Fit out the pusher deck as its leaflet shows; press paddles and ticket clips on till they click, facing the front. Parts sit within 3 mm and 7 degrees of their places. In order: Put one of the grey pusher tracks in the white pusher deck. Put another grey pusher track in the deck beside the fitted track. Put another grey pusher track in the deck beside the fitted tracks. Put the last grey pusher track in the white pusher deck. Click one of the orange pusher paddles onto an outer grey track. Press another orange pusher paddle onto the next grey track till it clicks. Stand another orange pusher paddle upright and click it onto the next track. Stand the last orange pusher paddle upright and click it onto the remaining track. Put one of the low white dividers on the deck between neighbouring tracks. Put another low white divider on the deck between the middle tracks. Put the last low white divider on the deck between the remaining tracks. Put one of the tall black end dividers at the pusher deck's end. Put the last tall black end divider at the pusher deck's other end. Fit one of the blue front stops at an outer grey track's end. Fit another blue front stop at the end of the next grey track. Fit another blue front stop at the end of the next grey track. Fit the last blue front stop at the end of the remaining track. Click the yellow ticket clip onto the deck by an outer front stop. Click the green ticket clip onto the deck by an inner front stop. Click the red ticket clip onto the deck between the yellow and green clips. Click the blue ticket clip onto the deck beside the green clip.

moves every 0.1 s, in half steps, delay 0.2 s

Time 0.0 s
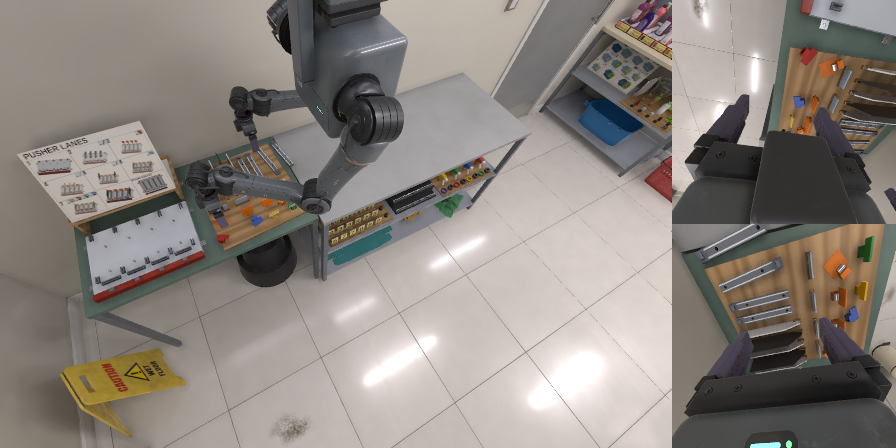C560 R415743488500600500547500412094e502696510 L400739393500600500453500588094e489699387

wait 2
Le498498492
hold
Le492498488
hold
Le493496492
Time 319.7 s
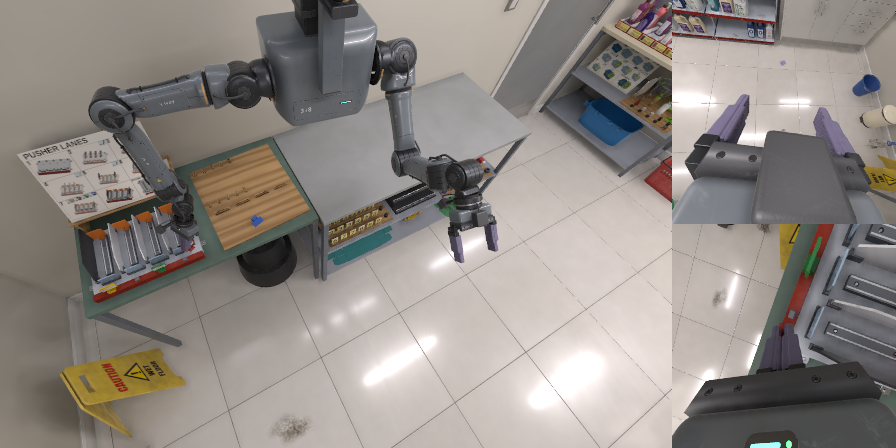C560 R351780375475590465419500558005e354643415 L597681329526562426405500467094e569708434

R404494448499534504500
R404496448497534503500
R404498448495532504500
R407502449495528506500
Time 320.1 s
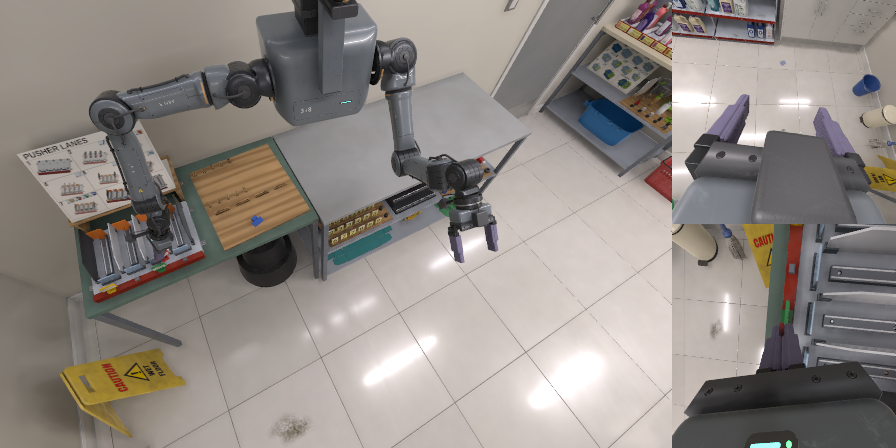C560 R329778364465590473437499578005e355647413 L597681329526562426405500467094e569708434

R416512453497520505500
R429524459499512503500e527566473
R454536474
R483540486
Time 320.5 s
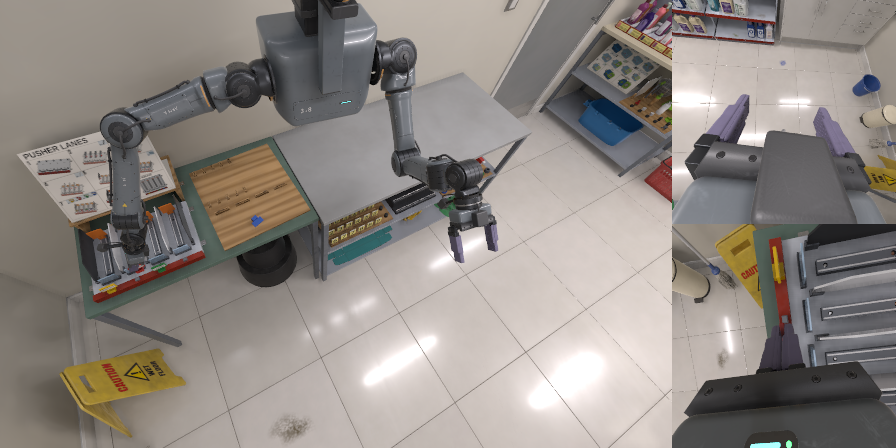C560 R309780353458588478453500588005e359660408 L597681329526562426405500467094e569708434

R497530499
hold
hold
hold
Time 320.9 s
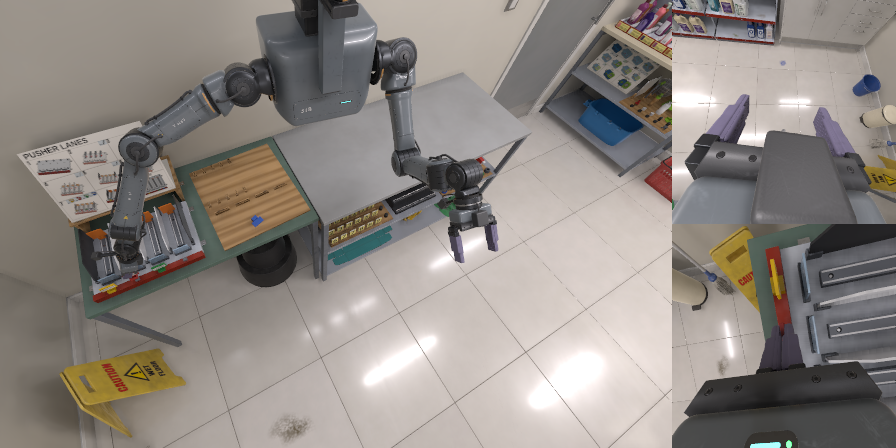C560 R305787351457588478454500589005e363668406 L597681329526562426405500467094e569708434

R502512499
R499522498
R500524500
R500520500
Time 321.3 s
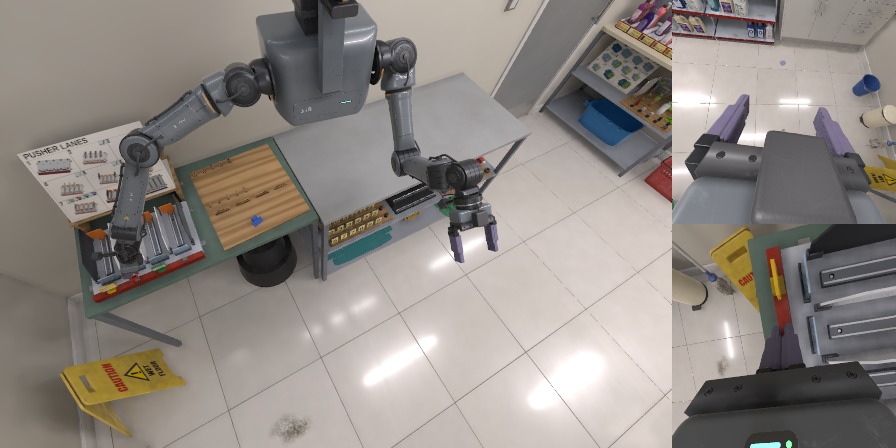C560 R305789350458588478454500589005e364671405 L597681329526562426405500467094e569708434

R500514500
R500516500
R503524501499500503500
R506530505
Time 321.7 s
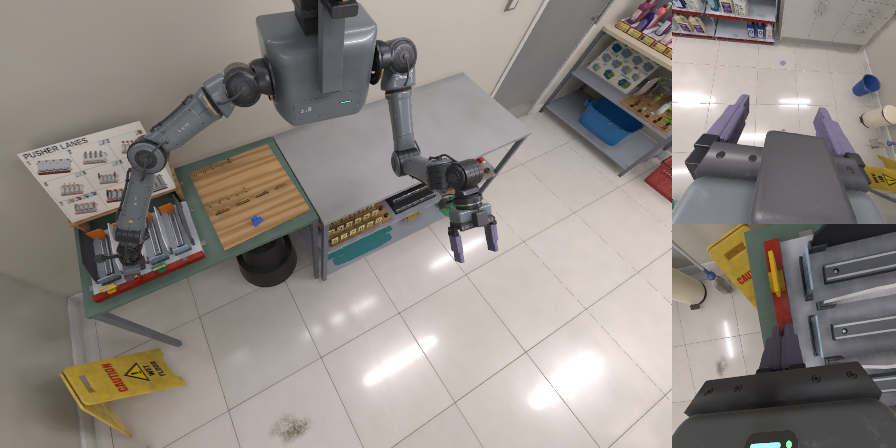C560 R305791350458588478454500589005e366674404 L597681329526562426405500467094e569708434

R508534506
R511538507
hold
hold
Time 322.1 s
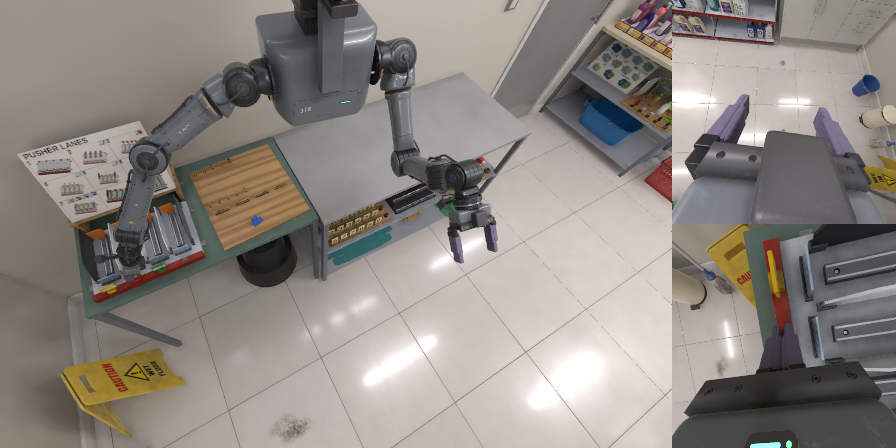C560 R304794350456587477454500589006e367676404 L597681329526562426405500467094e569708434

hold
R508510504
R505500503
R504498501
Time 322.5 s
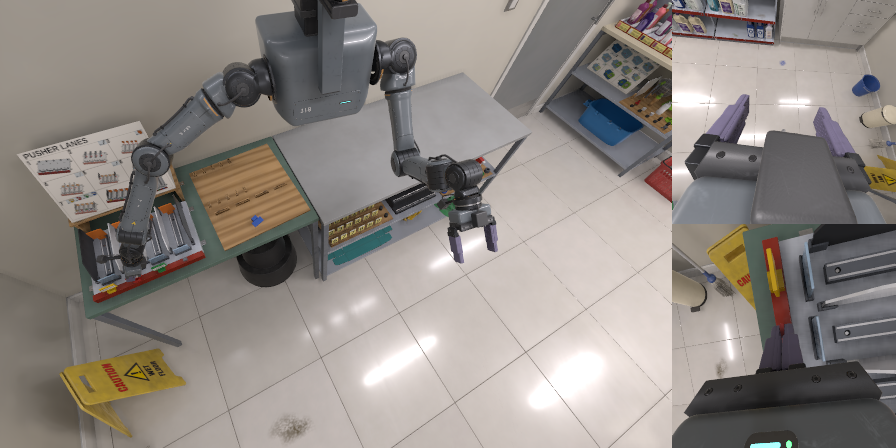C560 R304794350456587477454500589005e367676404 L597681329526562426405500467094e569708434

hold
hold
R505496503
R505488503
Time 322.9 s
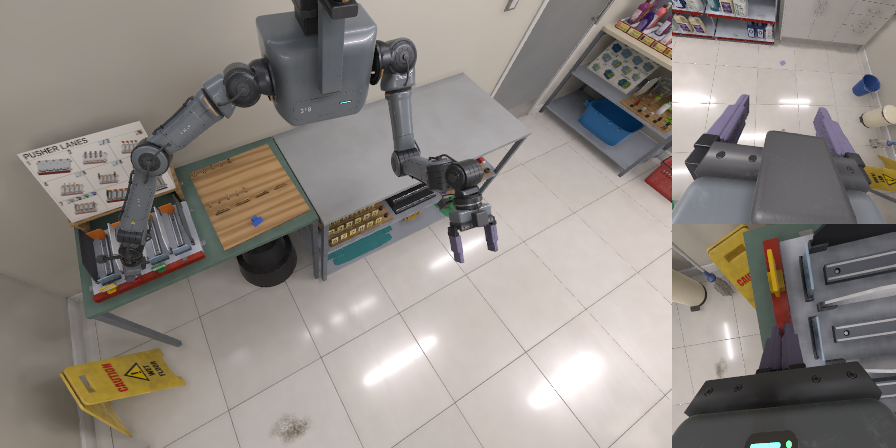C560 R304793350456587477454500589005e367676404 L597681329526562426405500467094e569708434

R504480501
R504478501
R498478501
R498482501
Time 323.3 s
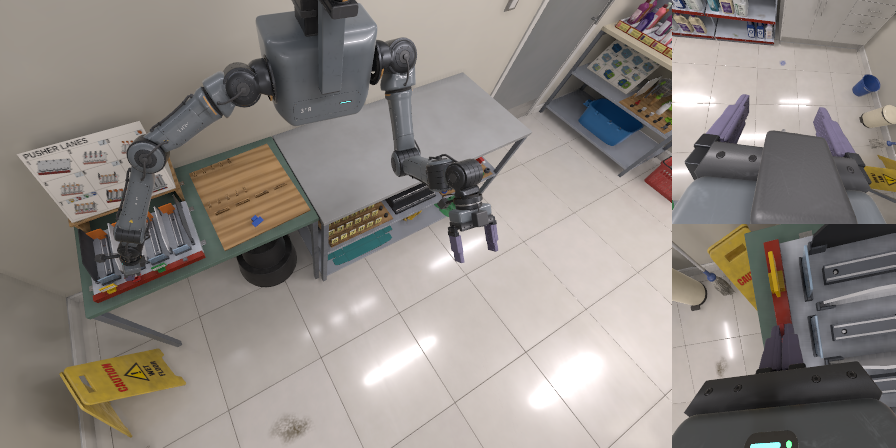C560 R305790350457587477453500589005e364671405 L597681329526562426405500467094e569708434

R500490500
hold
hold
R500512500
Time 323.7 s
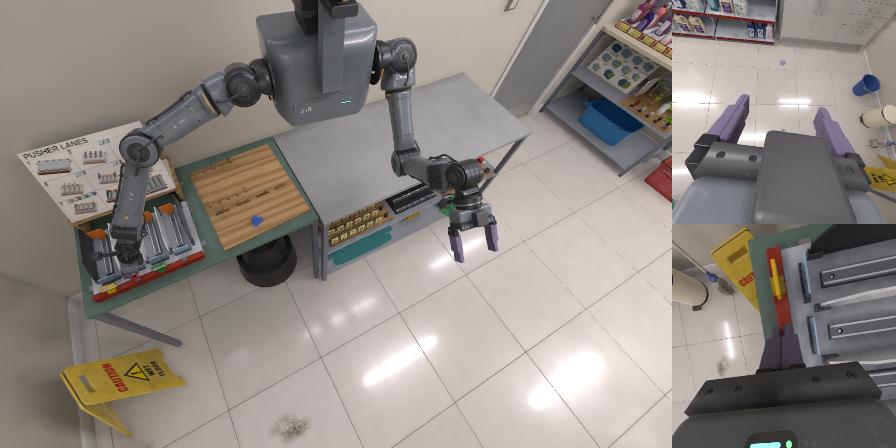C560 R305787351457587477454500589005e363668406 L597681329526562426405500467094e569708434

R500522500
R502524499502500499500
R500520500
R500514500
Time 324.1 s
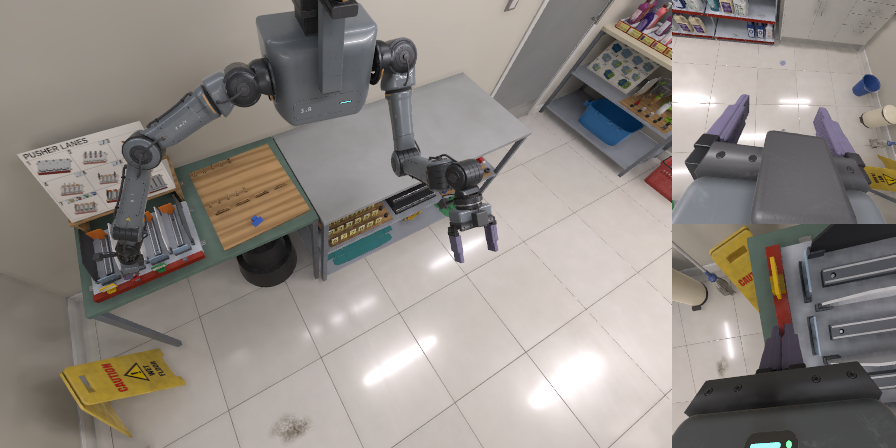C560 R305790351457588478453500589005e365672405 L597681329526562426405500467094e569708434

R500516500
R501524502
R503534503
R506540505
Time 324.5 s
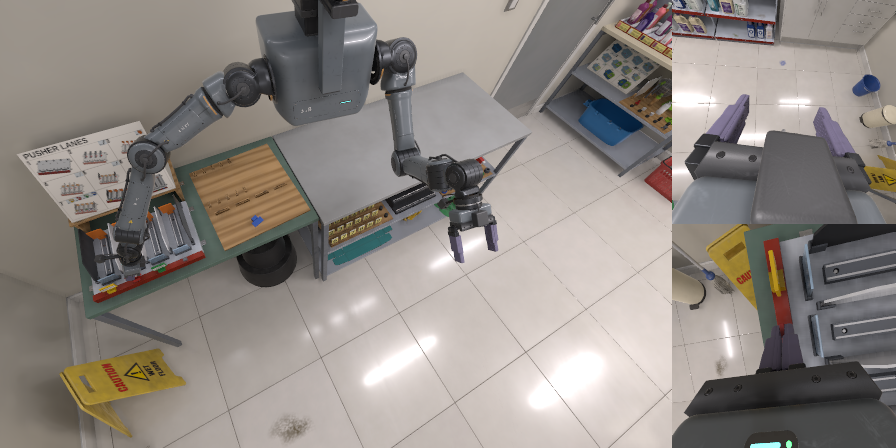C560 R305791350458588478454500589005e366674404 L597681329526562426405500467094e569708434

R508544506
hold
hold
R506522505
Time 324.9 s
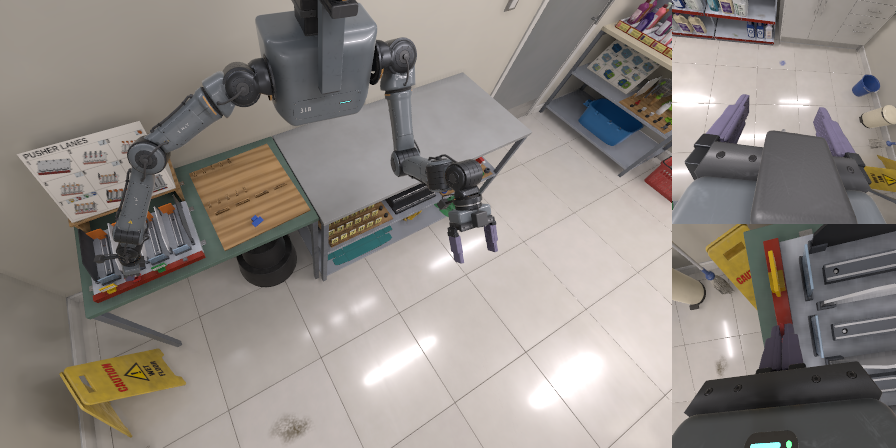C560 R304791350458588478454500589005e366674405 L597681329525562426405500467094e569708434

R503502503
R501496502
hold
hold
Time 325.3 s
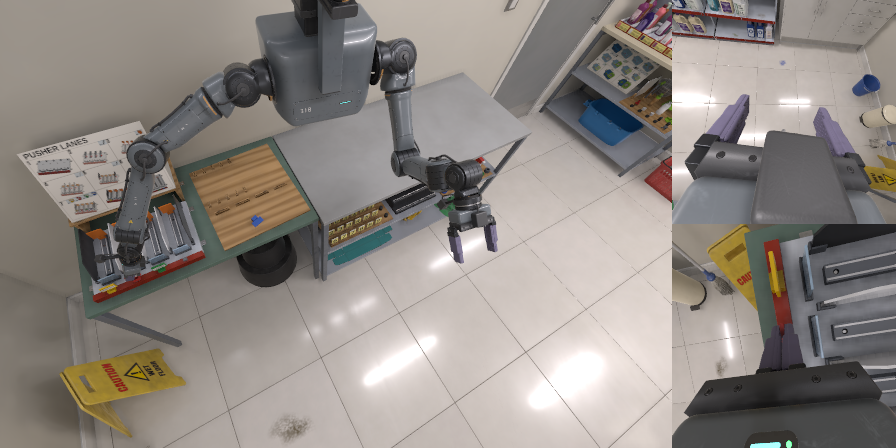C560 R305791351457588478454499589005e365673405 L597681329526562426405500467094e569708434

hold
R500504500
hold
R500494500
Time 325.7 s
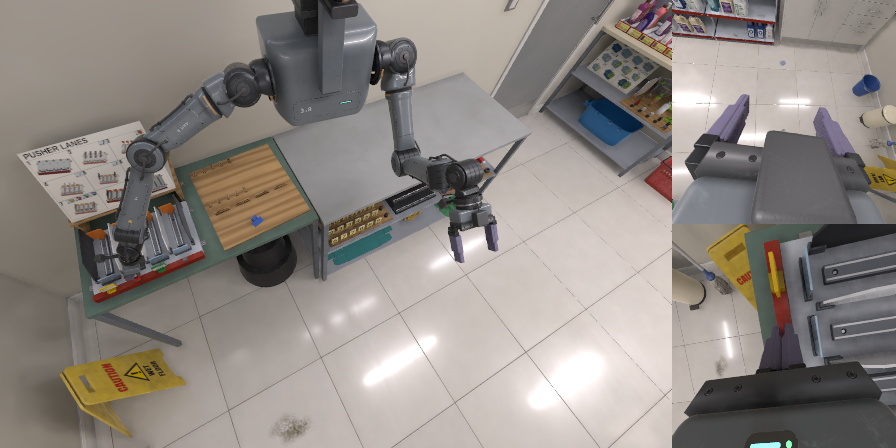C560 R305791350457588478454499589005e366673405 L597681329526562426405500467094e569708434

R500482500
R500478500
R500482500
hold
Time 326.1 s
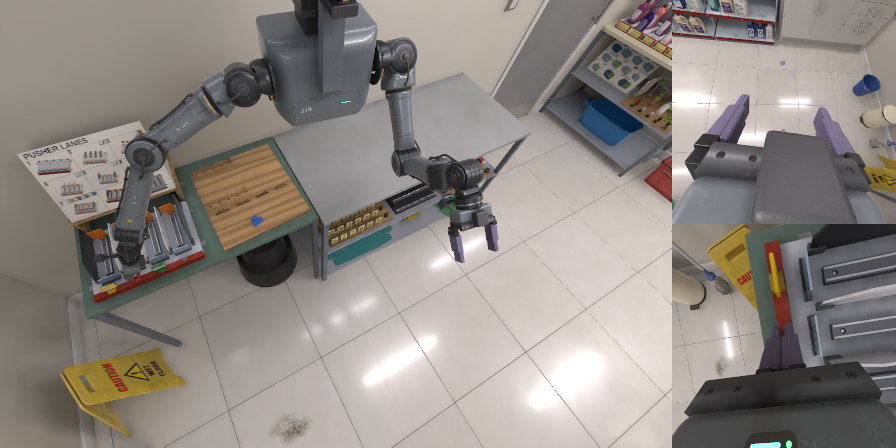C560 R305789350457588478454499589005e364670405 L597681329526562426405500467094e569708434

R500498500
hold
hold
hold
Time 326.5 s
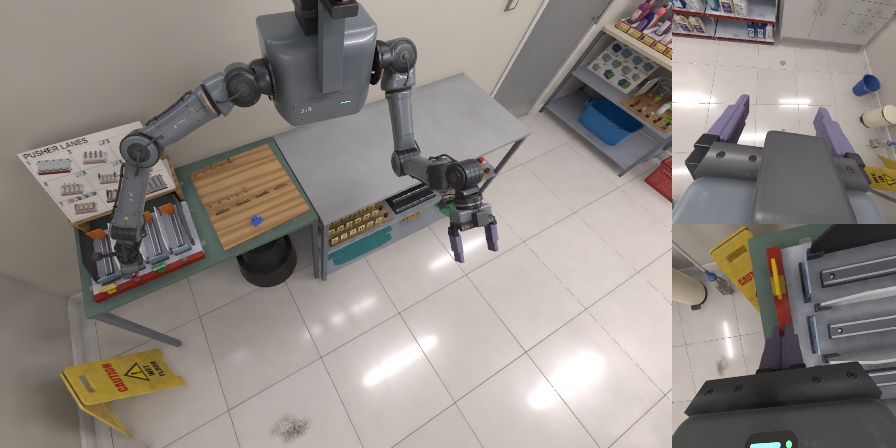C560 R305787350457588478454499589005e363668406 L597681329526562426405500467094e569708434

R500510500
R498520501498500501500
R501524502
R501520502
R500516500
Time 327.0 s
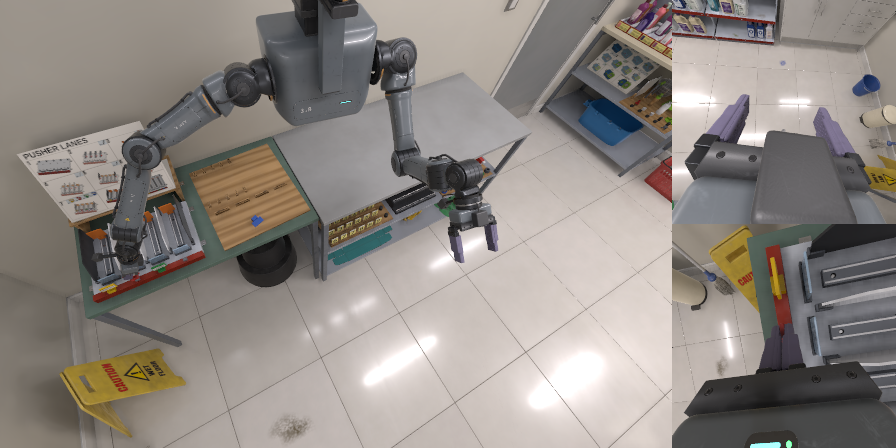C560 R304790351457588478454500589005e365672405 L597681329526562426405500467094e569708434

R500514500
R503524501
R505534503
R505540503
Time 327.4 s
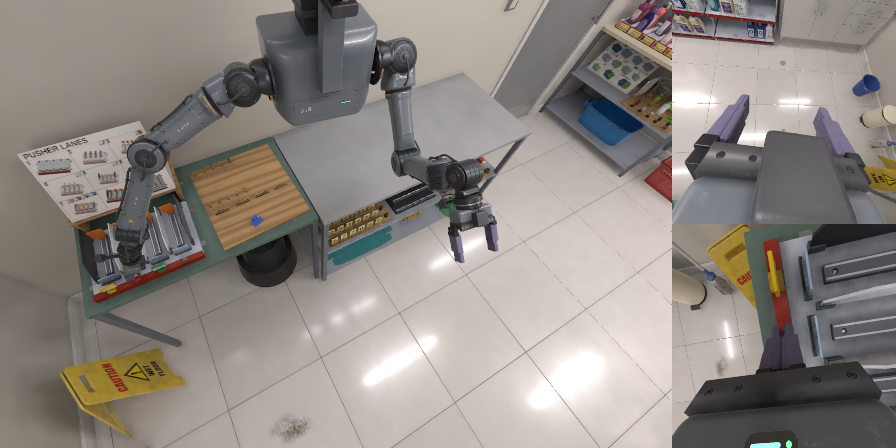C560 R305791351458588478454500589005e366673405 L597681329526562426405500467094e569708434

R508546504
hold
R505504503500500500500
hold
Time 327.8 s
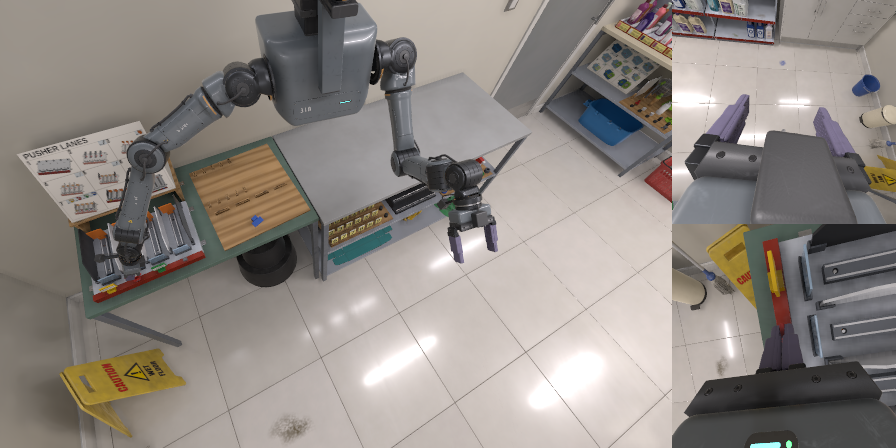C560 R304791351458588478454500589005e366673405 L597681329525562426405500467094e569708434

hold
hold
hold
R502502499
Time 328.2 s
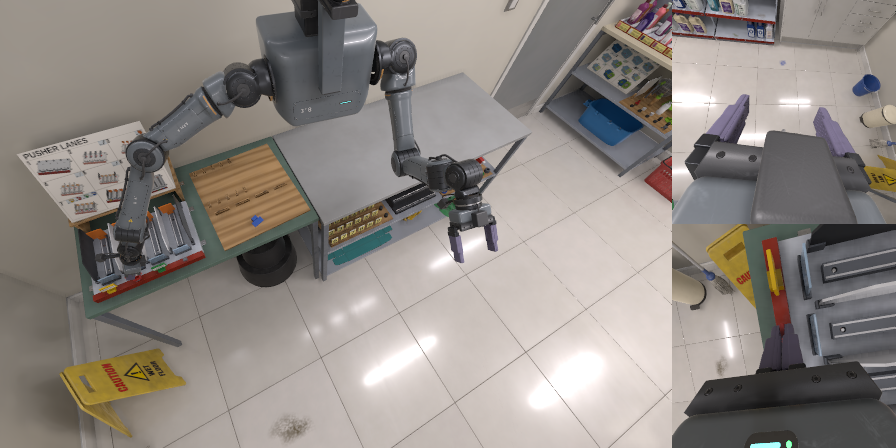C560 R305791351458588478454500589005e365673405 L597681329526562426405500467094e569708434

R503500501
hold
R499498498499500503500
R497496497495500506500
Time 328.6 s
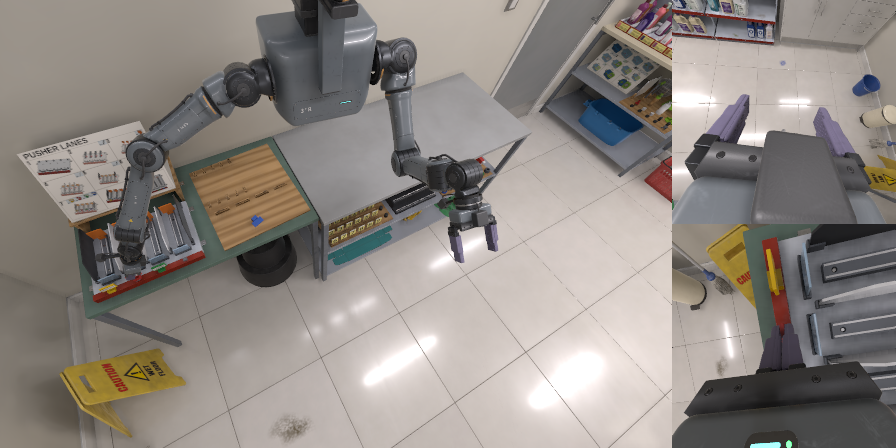C560 R305791351458588478454500589005e365672405 L597681329526562426405500467094e569708434

R497494497496500508500
R497494497496498508500 L500502500
hold
hold
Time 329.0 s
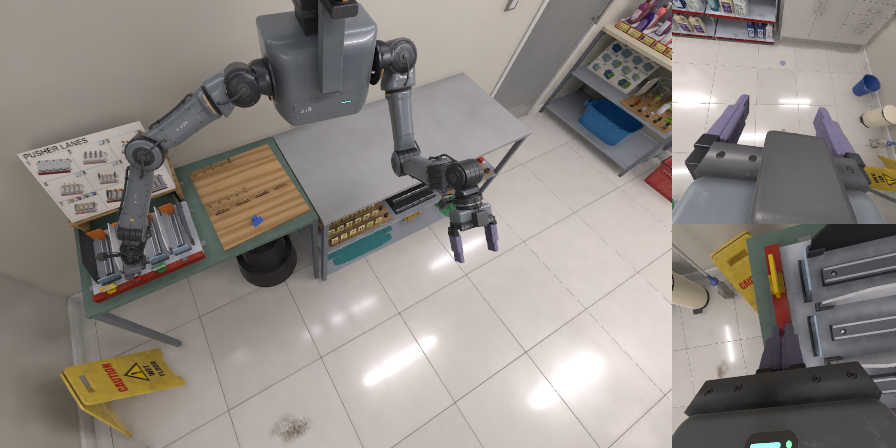C560 R305790350453585475453500588005e364671406 L597681329526562426405500467094e569708434

hold
R498504501501502502500
R498508501
R500512500
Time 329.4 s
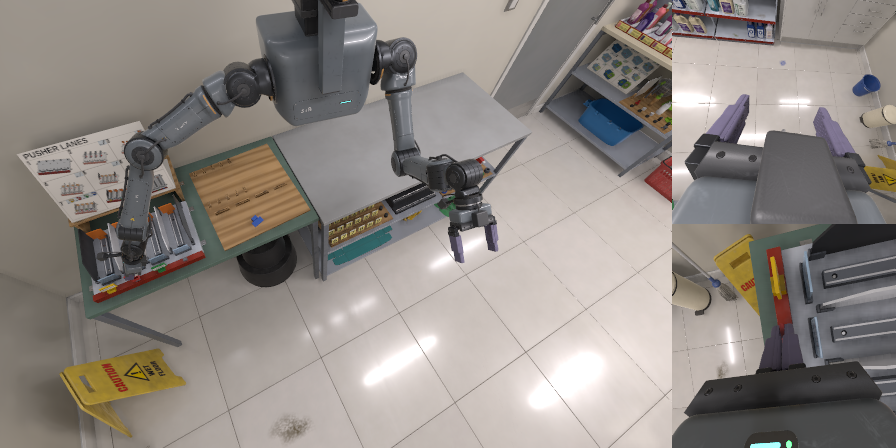C560 R304790351453584475454500589005e364672406 L597681329526562426405500467094e569708434

R500512500
R500512500
R500510500
R500506500501500502500
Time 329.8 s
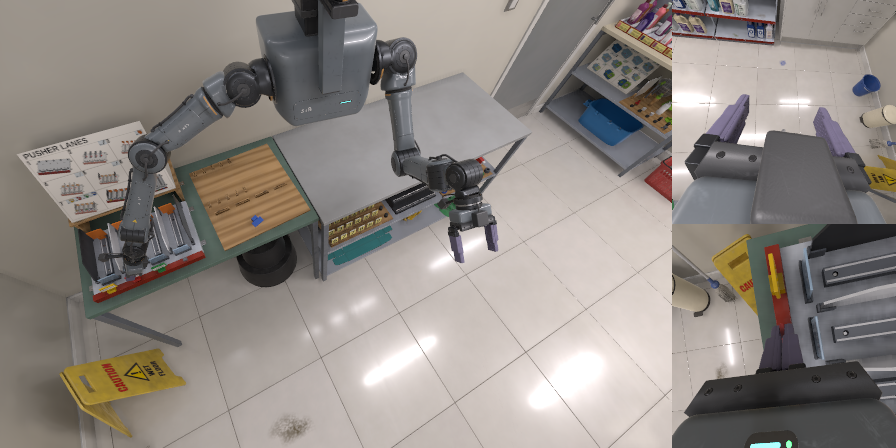C560 R304793350453584475454500589005e366675405 L597681329526562426405500467094e569708434

hold
hold
R501508502
R503516501
R503520503
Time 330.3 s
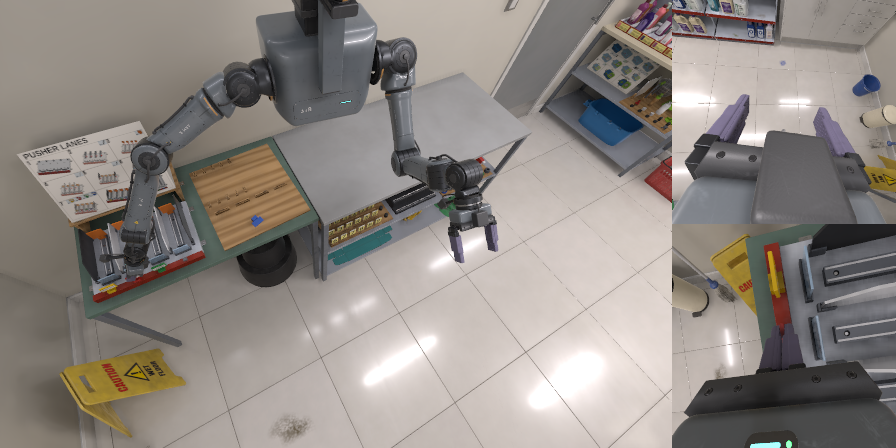C560 R304793350452584475454500589005e367676405 L597681329526562426405500467094e569708434

R505524503
R505528503
R506532505
hold
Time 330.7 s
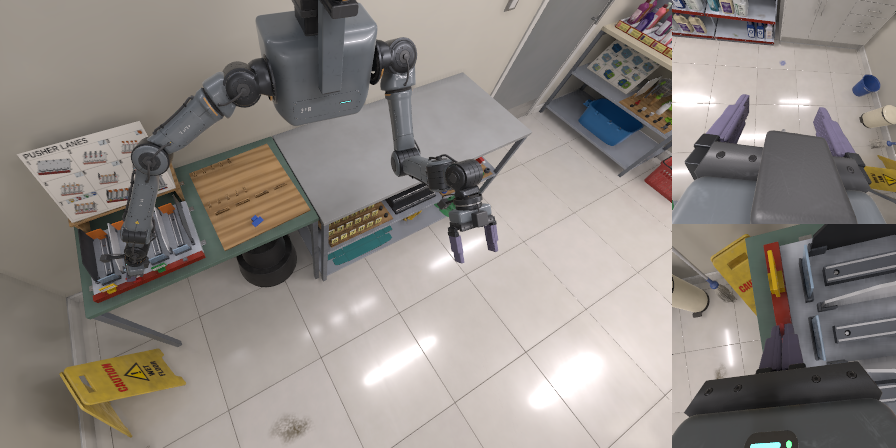C560 R304794350452584475454500589005e367676405 L597681329526562426405500467094e569708434

hold
R503514503
R500500500
R500496500
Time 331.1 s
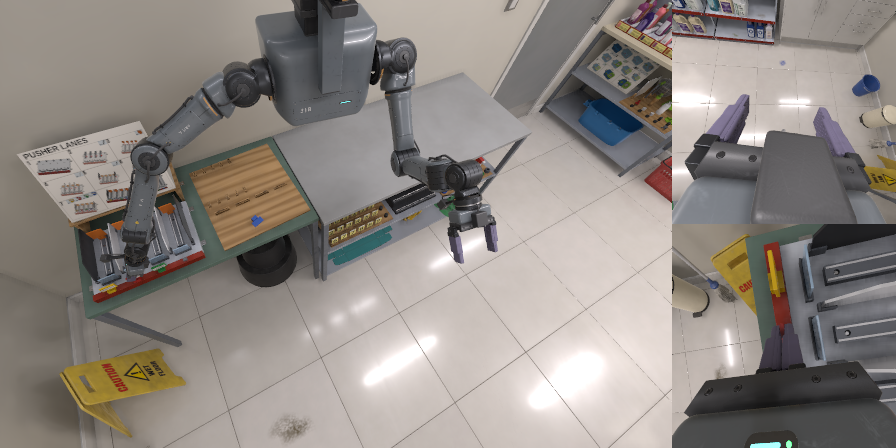C560 R304794350451584475454500589005e366676405 L597681329526562426405500467094e569708434

hold
hold
hold
R498496501501500497521
